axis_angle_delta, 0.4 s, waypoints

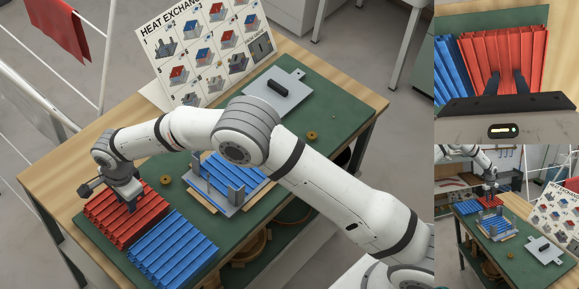R 655 273 898, 0 0 -100, 100 8 0, 31. Base. Camera -12 539 2047, 46 -38 -80, -65 -76 -1

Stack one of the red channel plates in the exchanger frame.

position: 0.0 0.0 -0.1; gripper: 1.3
base: 0.1 0.0 0.0
